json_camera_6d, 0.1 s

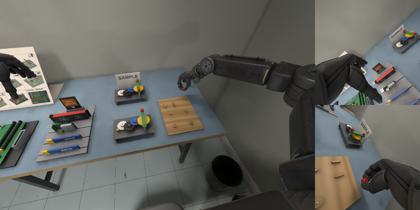R 139 -90 680, 0 68 74, -72 -51 47, 8, tips 13 29 104, 20 50 105, 5 49 105, -9 34 50, -18 33 45. L -391 -60 367, 0 68 73, 21 72 -67, 81, tips 13 10 103, 18 -89 104, 3 -90 105, -11 -90 102, -24 -88 86. Base. Head -12 47. Camera 531, 0 -68 -73
{"right": {"position": [0.139, -0.090, 0.680], "rotation": [-0.698, 0.527, -0.484, -0.716, -0.514, 0.472], "gripper": 0.008, "thumb": [0.013, 0.029, 0.104], "index": [0.020, 0.050, 0.105], "middle": [0.005, 0.049, 0.105], "ring": [-0.009, 0.034, 0.050], "little": [-0.018, 0.033, 0.045]}, "left": {"position": [-0.391, -0.060, 0.367], "rotation": [0.978, -0.153, 0.142, 0.208, 0.717, -0.666], "gripper": 0.081, "thumb": [0.013, 0.010, 0.103], "index": [0.018, -0.089, 0.104], "middle": [0.003, -0.090, 0.105], "ring": [-0.011, -0.090, 0.102], "little": [-0.024, -0.088, 0.086]}, "base": [0.000, 0.000, 0.000], "head": [-0.209, 0.821]}

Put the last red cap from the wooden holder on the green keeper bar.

{"right": {"position": [0.104, -0.079, 0.630], "rotation": [-0.697, 0.527, -0.487, -0.717, -0.511, 0.474], "gripper": 0.000, "thumb": [0.013, 0.038, 0.101], "index": [0.019, 0.046, 0.103], "middle": [0.005, 0.045, 0.104], "ring": [-0.009, 0.034, 0.049], "little": [-0.018, 0.034, 0.044]}, "left": {"position": [-0.391, -0.060, 0.367], "rotation": [0.978, -0.153, 0.142, 0.209, 0.718, -0.665], "gripper": 0.081, "thumb": [0.013, 0.010, 0.103], "index": [0.018, -0.089, 0.104], "middle": [0.003, -0.090, 0.105], "ring": [-0.011, -0.090, 0.102], "little": [-0.024, -0.088, 0.086]}, "base": [0.000, 0.000, 0.000], "head": [-0.207, 0.819]}
